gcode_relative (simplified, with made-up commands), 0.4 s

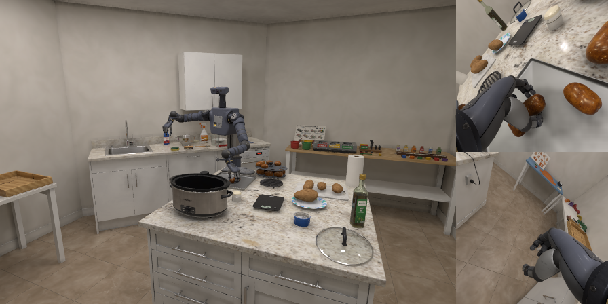R 520 -291 288, 0 -1 -100, 97 26 0, 22, tips 15 21 124, 15 73 126, 7 43 74, -10 40 66, -21 39 59. L 518 605 26, 0 0 -100, -5 -100 0, 49, tips 15 -15 124, 24 -79 125, 6 -79 125, -10 -41 66, -21 -39 60. Base. Camera 1956 1990 715, -69 -69 -22, -71 71 0

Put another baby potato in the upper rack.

T1 G91 G1 X0.0 Y0.0 Z0.0 A0.0 B0.0 C0.0 S21.9
T2 G91 G1 X0.0 Y0.0 Z0.0 A0.0 B0.0 C0.0 S20.5
T2 M100 (thumb) -0.1 -12.2 0.0
T2 M100 (index) 0.0 12.2 0.0
T2 M100 (middle) 0.0 11.0 0.0
